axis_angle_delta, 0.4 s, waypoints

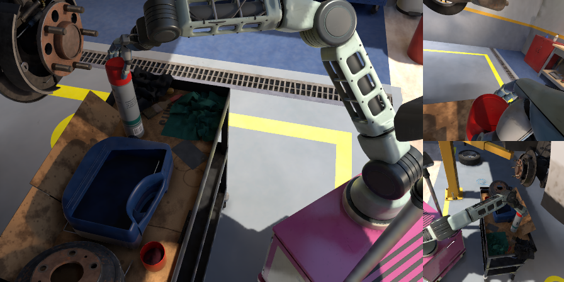R 811 502 1065, -5 43 -90, 99 12 1, 54, tips 16 8 105, 19 75 105, 4 75 105, -10 68 102, -23 69 92. Camera 20 681 1705, 54 -32 -78, -52 -85 -1

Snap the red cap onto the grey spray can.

position: 0.0 0.1 0.2; rotation: -0.26 0.93 -0.27 0.6; gripper: 5.8; thumb: 0.0 -0.3 0.0; index: 0.1 0.2 0.0; middle: 0.0 0.2 0.0; ring: 0.1 0.2 0.0; little: 0.0 0.3 0.0
